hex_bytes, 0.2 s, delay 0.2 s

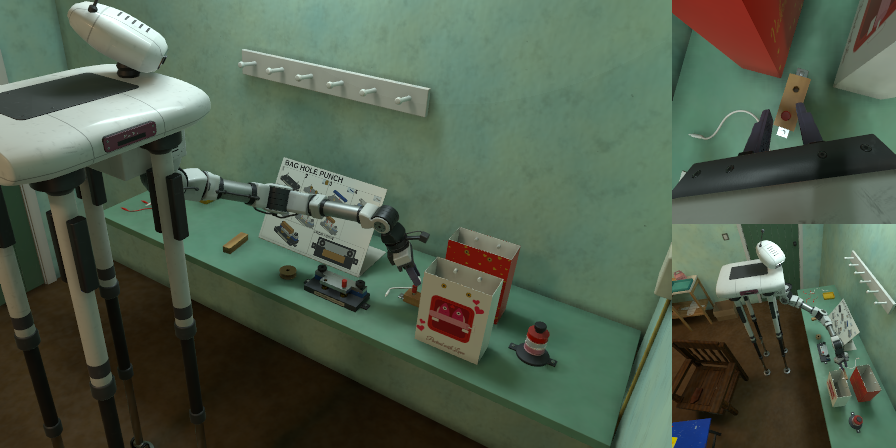R 286 984 1411, 50 87 -2, -6 1 -100, 34. Base. Camera 1834, 2 50 87, 100 -4 0

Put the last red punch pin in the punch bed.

7F180181B8078007F4B1B800800800
